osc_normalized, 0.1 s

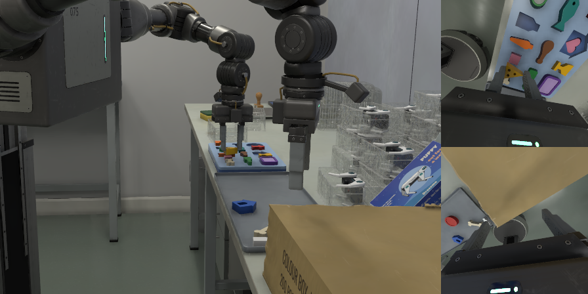R 582 -206 204, 0 0 -100, 0 -100 0, 110. L 323 531 69, 0 -1 -100, 89 45 -1, 37. Camera 656 -1138 452, -21 95 -22, 98 22 2

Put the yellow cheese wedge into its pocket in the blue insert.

[0.000, 0.000, 0.000, 0.000, 0.000, 0.000, -1.00, -0.062, 0.177, -0.001, -0.006, -0.002, -0.024, 0.50]
